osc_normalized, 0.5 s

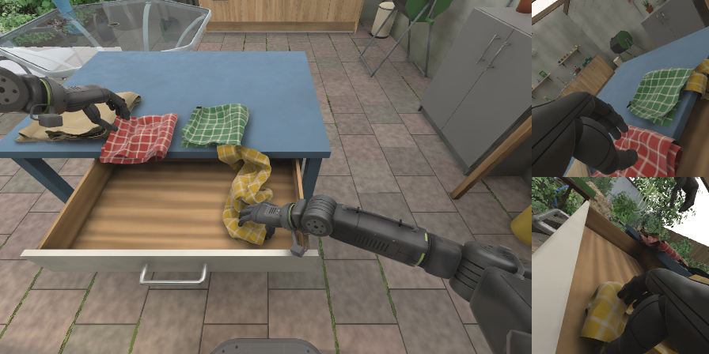R 423 33 693, 4 35 -94, 39 86 34, 62, tips 13 2 105, 18 77 105, 3 77 105, -11 78 102, -24 79 90. L 574 340 933, 23 -13 -97, -84 48 -26, 22, tips 13 -22 105, 18 -57 105, 4 -56 106, -11 -57 102, -23 -59 92. Base. Head 0 50. Camera 130 1 1262, 64 0 -77, 0 -100 0

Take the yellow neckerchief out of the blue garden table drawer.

[-0.023, -0.052, -0.002, -0.030, 0.014, 0.000, -0.13, 0.001, 0.041, 0.000, 0.000, -0.047, 0.000, 0.000, -0.050, 0.000, 0.000, -0.047, 0.000, 0.001, -0.063, 0.002, 0.000, 0.000, 0.000, 0.000, 0.000, 0.000, 0.45, 0.000, 0.000, 0.000, 0.000, 0.000, 0.000, 0.000, 0.000, 0.000, 0.000, 0.000, 0.000, 0.000, 0.000, 0.000, 0.000, 0.000, 0.000, 0.000, 0.000]
